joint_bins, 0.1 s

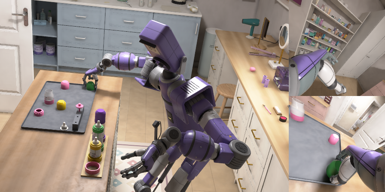R joints 138 132 -113 91 66 -49 15, 187 -705 32, 0 0 -100, 67 -74 0, 47, tips 15 16 124, 23 77 126, 6 77 125, -10 41 61. L joints 2 72 30 132 27 -57 131, 514 382 256, 82 -40 -42, -43 -90 1, 80, tips 15 1 124, 24 -94 126, 7 -95 125, -10 -41 66. Torso joints 438. Base. Camera 1104 1381 1155, -48 -75 -46, -86 49 10

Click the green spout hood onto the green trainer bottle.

127 128 130 129 128 127 128 84 128 128 128 128 128 128 128 128 128 128 128 127 128 128 128 128 128 128 128 214 128 128 128 128 128 128 128 128 128 128 128 128 128 128 128 128
